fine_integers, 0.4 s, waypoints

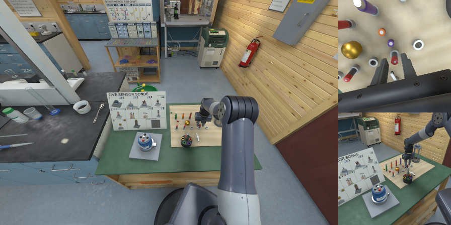R 560 267 62, 0 -1 -100, 47 -88 0, 30. Base. Head 33 49. Camera 8 197 774, 56 36 -75, 54 -84 0
55983,26679,6167,30412,7672,-85,2980,0,0,0,5722,8468

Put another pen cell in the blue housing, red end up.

55983,26679,6167,30416,7671,-72,0,12,-25,-11,5697,8466
